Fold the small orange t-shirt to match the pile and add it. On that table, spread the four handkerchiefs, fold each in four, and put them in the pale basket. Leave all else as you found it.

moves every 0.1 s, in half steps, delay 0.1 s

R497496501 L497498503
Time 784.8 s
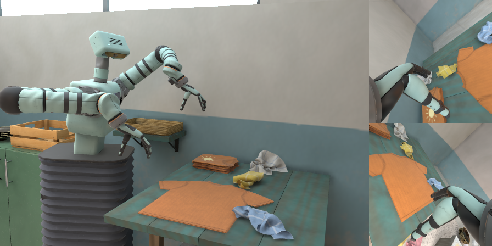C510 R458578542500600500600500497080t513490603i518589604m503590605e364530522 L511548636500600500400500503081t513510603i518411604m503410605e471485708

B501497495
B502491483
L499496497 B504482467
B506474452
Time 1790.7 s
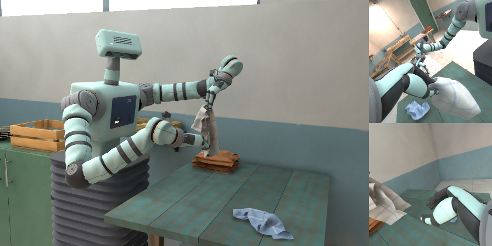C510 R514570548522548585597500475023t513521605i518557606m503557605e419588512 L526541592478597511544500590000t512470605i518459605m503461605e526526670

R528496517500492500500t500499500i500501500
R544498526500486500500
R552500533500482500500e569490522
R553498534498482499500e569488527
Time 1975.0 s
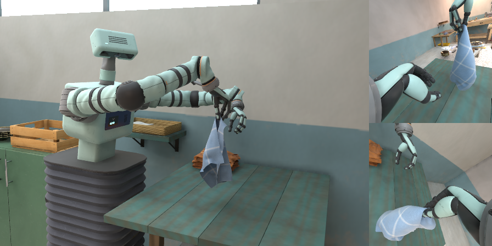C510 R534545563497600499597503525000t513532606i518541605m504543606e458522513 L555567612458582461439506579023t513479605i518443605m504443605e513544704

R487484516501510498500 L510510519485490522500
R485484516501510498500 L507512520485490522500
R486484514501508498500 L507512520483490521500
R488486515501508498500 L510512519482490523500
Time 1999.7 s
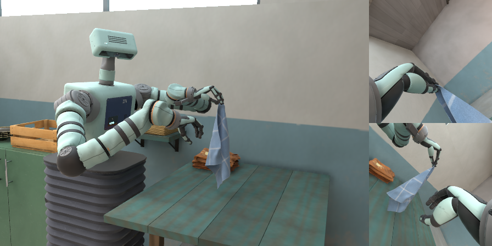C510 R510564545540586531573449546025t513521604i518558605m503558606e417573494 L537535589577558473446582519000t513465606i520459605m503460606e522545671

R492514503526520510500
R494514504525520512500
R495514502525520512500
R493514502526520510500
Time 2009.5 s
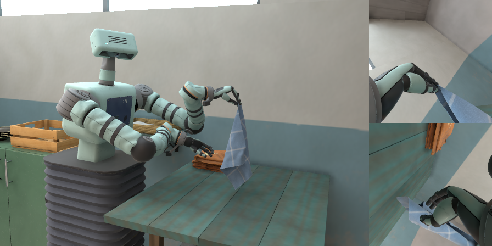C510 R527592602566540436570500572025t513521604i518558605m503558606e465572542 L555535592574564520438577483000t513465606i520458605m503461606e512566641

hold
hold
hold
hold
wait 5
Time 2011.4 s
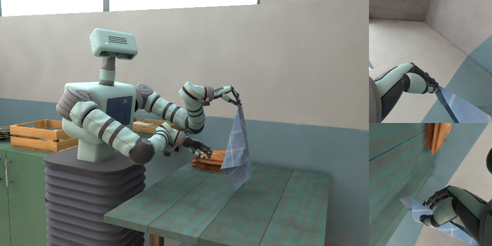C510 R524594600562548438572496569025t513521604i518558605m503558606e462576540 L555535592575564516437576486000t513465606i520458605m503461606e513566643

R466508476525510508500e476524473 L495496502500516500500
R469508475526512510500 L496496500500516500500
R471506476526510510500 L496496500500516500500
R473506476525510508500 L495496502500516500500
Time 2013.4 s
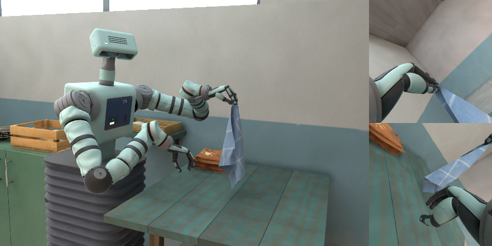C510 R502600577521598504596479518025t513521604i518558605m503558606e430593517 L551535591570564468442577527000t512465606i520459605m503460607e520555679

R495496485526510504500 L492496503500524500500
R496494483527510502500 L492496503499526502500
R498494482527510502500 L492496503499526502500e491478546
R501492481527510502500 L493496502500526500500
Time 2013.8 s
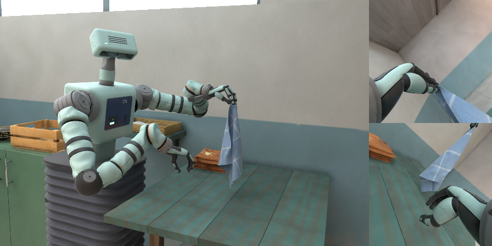C510 R502600574519595523598479506025t513521604i518558605m503558606e423595515 L549535592562565455447576537000t512465606i520459605m503460607e518551689

R503492482527510502500 L493498502502526501500
R505492483527510502500 L493498502502526501500
R505490481527510502500 L491496501500526500500
R507488481528510500500 L491496501500526500500
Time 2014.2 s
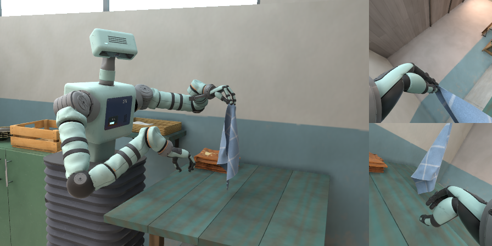C510 R503598570520589541598481494025t513521604i518558605m503558606e418596513 L548535591552565445455576548000t512465606i520459605m503460607e516548698

R509488482528510500500 L491496501500526500500
R510488480527510502500 L490496503500526500500
R512484481527510502500 L490496503500526500500
R514484482527510502500 L491498501500526500500
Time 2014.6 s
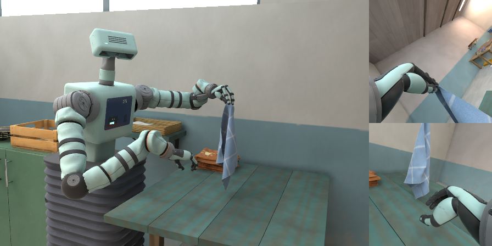C510 R506595566523578558597484483025t513521604i518558605m503558606e414597513 L546535591540566436466576556000t512465606i520459605m503460607e514543704

R514486482527510502500 L489498500501526503500
R515484482527510502500 L489496500501526503500
R517482483527510502500 L487496499500528500500
R519482484527510502500 L486498497500528500500
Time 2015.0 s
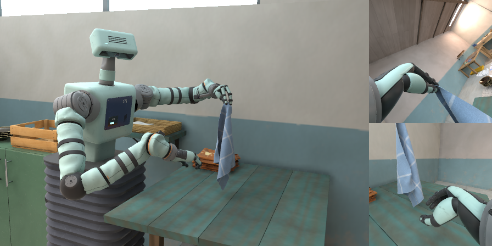C510 R510592563526565572596491473025t513521604i518558605m503558606e414598514 L543536591526566430478575562000t512465606i520459605m503460607e512534707

R519482484525510501500 L488498498500524500500
R517484485522510500500 L490496498500520500500e483376483
R515484489520508499500 L493494502500516500500e482386476
R512486492517506500500 L492496503502514501500
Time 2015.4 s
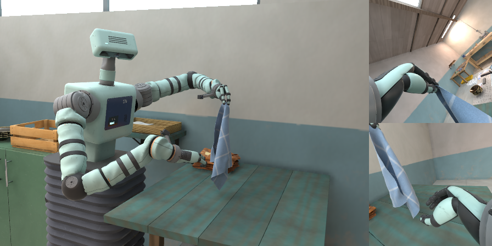C510 R515588560530551580594498466025t513521604i518558605m503558606e415599515 L542535591514566426488576564000t512464605i520459605m503460607e508512705

R508490495513504501500 L490498503502512501500
hold
R500496500500502500500 L497500501502502501500
hold
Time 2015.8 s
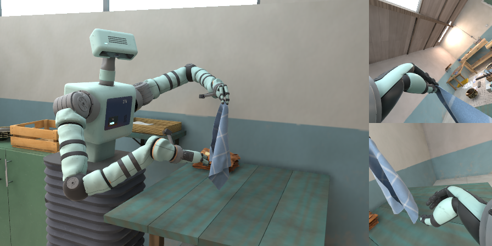C510 R516587559532547582593500464025t513521604i518558605m503558606e415599516 L541535591510566426491575566000t512464605i520459605m503460607e507507704

hold
hold
L496496499
L496498499
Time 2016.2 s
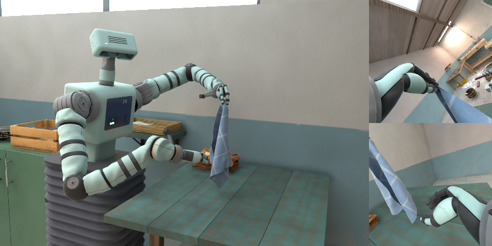C510 R516587559532547582593500464025t513521604i518558605m503558606e415599516 L541535591510567426491575566000t512464605i520459605m503460607e507507704

L496498499
hold
hold
hold
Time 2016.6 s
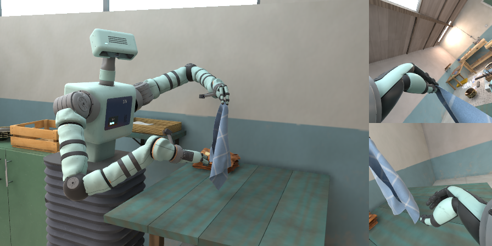C510 R516587559532547582593500464025t513521604i518558605m503558606e415599516 L541535591510567426491575566000t512464605i520459605m503460607e507507703

hold
hold
hold
hold
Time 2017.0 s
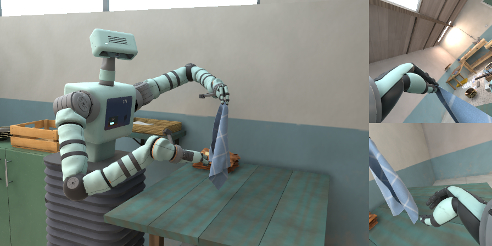C510 R516587559532547582593500464025t513521604i518558605m503558606e415599516 L541535591510567426491575566000t512464605i520459605m503460607e507507703

hold
hold
hold
hold
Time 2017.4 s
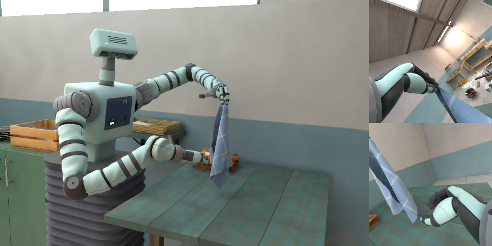C510 R516587559532547582593500464025t513521604i518558605m503558606e415599516 L541535591510567426491575566000t512464605i520459605m503460607e507507703

hold
hold
hold
hold
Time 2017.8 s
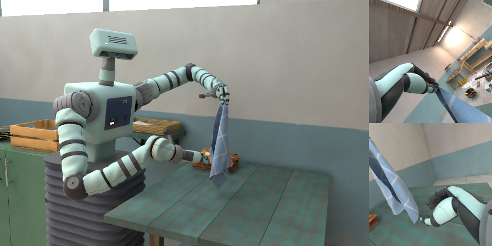C510 R516587559532547582593500464025t513521604i518558605m503558606e415599516 L541535591510567426491575566000t512464605i520459605m503460607e507507703

hold
hold
hold
hold
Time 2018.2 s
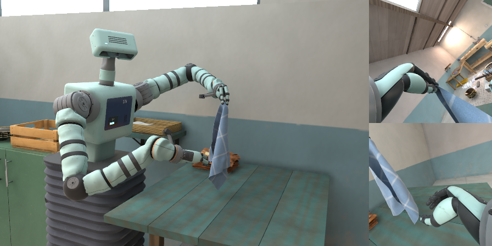C510 R516587559532547582593500464025t513521604i518558605m503558606e415599516 L541535591510567426491575566000t512464605i520459605m503460607e507507703

hold
hold
hold
hold
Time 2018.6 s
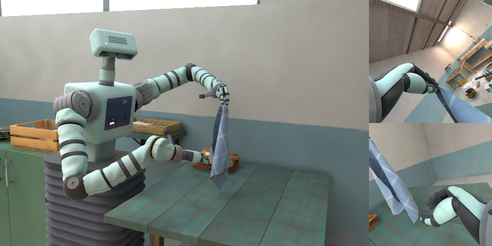C510 R516587559532547582593500464025t513521604i518558605m503558606e415599516 L541535591510567426491575566000t512464605i520459605m503460607e507507703

hold
R500492511500504500500t500498500i500502500m500501500
R503488520501510498500
R507482531503516499500
R508478540503520499500
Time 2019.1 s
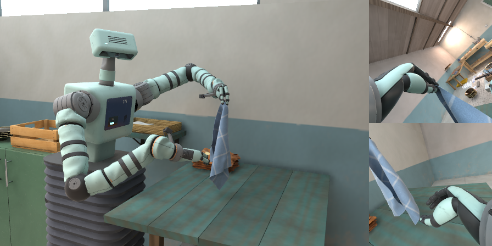C510 R517586562537547580591500459028t513519604i518560605m503559606e417601520 L541535591510567426491575566000t512464605i520459605m503460607e507507703

R510476545503522497500
R510474545503522497500
R510474545503522499500
R511476543503522499500e528510560
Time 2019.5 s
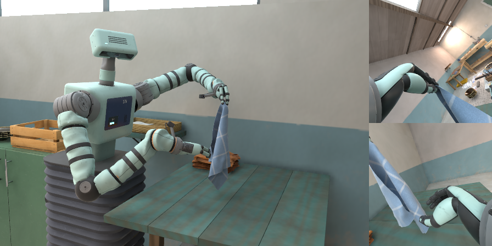C510 R521581571550544574583500444028t513519604i518560605m503559606e423606534 L541535591510567426491575566000t512464605i520459605m503460607e507507703

R511476543501522496500e529502546
R509476542501522496500e530498538
R506480534503518499500e527496530
R503484525503512499500e520496521
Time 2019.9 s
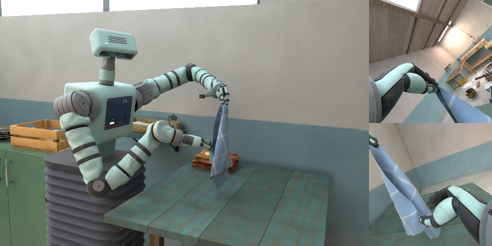C510 R524576581562542566573500431028t513519604i518560605m503559606e429606543 L541535591510566426491575566000t512464605i520459605m503460607e507507703

R500490511501506498500
hold
R498496499
R498498499
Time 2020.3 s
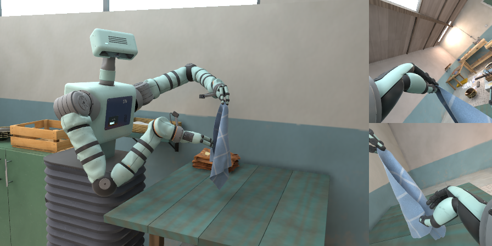C510 R525574583565541563570500428028t513519604i518560605m503559606e431606545 L541535591510566426491575566000t512464605i520459605m503460607e507507703

hold
hold
hold
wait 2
R499496504e505496493
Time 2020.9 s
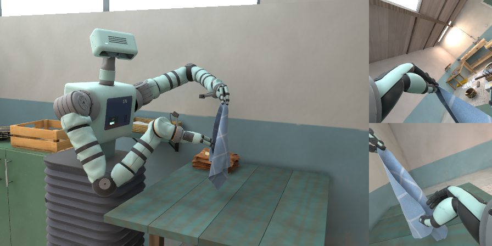C510 R525575583565541564570500428028t513519604i518560605m503559606e431606545 L541535591510566426491575566000t512464605i520459605m503460607e507507703

R501496509e511492489
R506498513e514490491
R507498516e516490493
R508496518e517488494
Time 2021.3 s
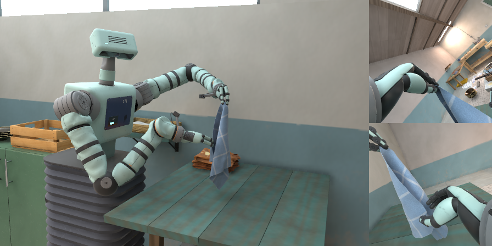C510 R526575585565541563570500428028t513519604i518560605m503559606e433604543 L541535591510566426491575566000t512464605i520459605m503460607e507507703

R507496516e517488494
R506496513e514490491
R503498508e513490490
R500498504e507494492
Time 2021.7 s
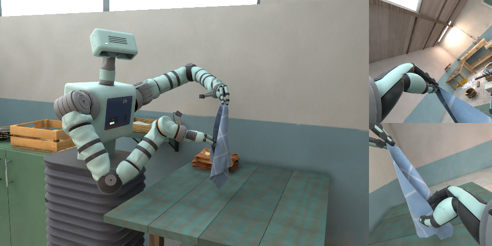C510 R528575589565541563570500428028t513519604i518560605m503559606e436602541 L541535591510566426491575566000t512464605i520459605m503460607e507507703

hold
R496496499
hold
hold
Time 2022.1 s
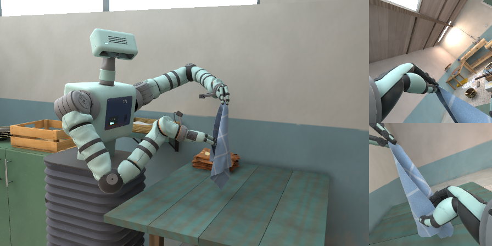C510 R528575589565541564570500428028t513519604i518560605m503559606e437602541 L541535591510566426491575566000t512464605i520459605m503460607e507507703

hold
hold
hold
hold
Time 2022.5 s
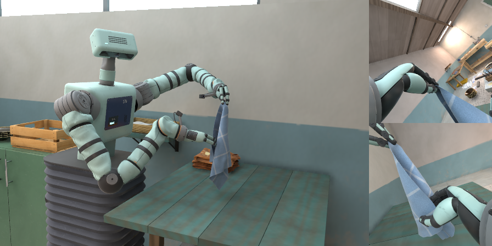C510 R528575589565541564570500428028t513519604i518560605m503559606e437602541 L541535591510566426491575566000t512464605i520459605m503460607e507507703

hold
hold
hold
hold
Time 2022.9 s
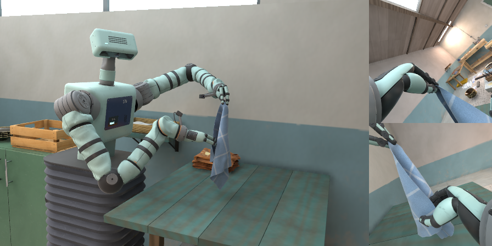C510 R528575589565541564570500428028t513519604i518560605m503559606e437602541 L541535591510566426491575566000t512464605i520459605m503460607e507507703

Re504494491 L496492499
L496488499
Re507490483 L496484499
Re508488480 L496480499
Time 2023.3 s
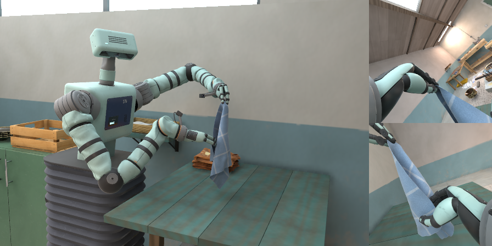C510 R528575589565541564570500428028t513519604i518560605m503559606e437601539 L541534591510566426491575566000t512464605i520459605m503460607e507506703

Re507488481 L496478499
L496478499
Re505494491 L496478499
R497496501 L496478499
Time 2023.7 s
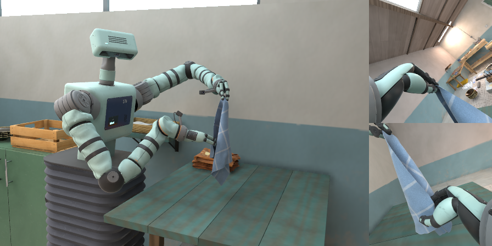C510 R528575589565541563570500428028t513519604i518560605m503559606e438599536 L541530591510567426491575566000t512464605i520459605m503460607e506503703

L496478499
L497478501
R497498501 L497482501
L496486499
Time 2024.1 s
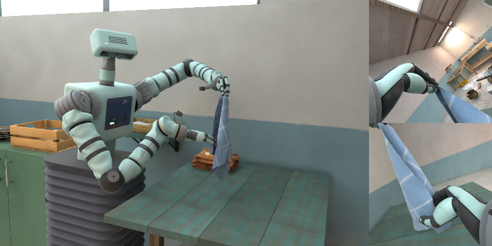C510 R528575589565541564570500428028t513519604i518560605m503559606e439599536 L541526591510566426491575566000t512464605i520459605m503460607e504501703

hold
hold
hold
R496496499
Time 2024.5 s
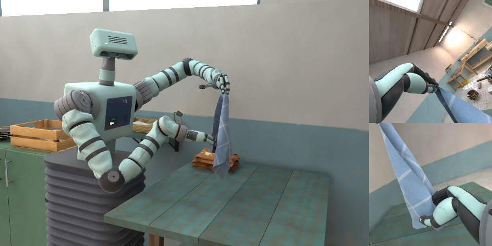C510 R528575590565541564570500428028t513519604i518560605m503559606e439599536 L541525591510566426491575566000t512464605i520459605m503460607e504500703

hold
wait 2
L496494499
L496490499
L496484499
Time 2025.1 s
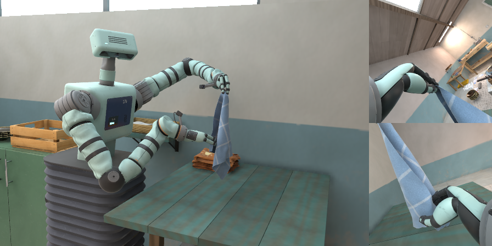C510 R528575589565541564570500428028t513519604i518560605m503559606e439599536 L541524591510566426491575566000t512464605i520459605m503460607e504500703

L496482499
L496480499
L498480499
L497484501
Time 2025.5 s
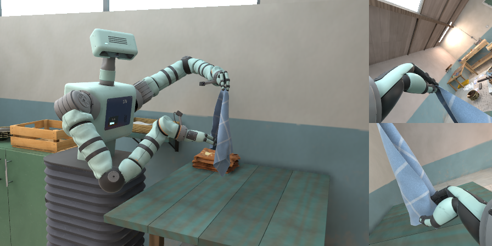C510 R528575589565541564570500428028t513519604i518560605m503559606e439599536 L541521591510566426491575566000t512464605i520459605m503460607e503497702

L496488500
L496492499
hold
hold
hold
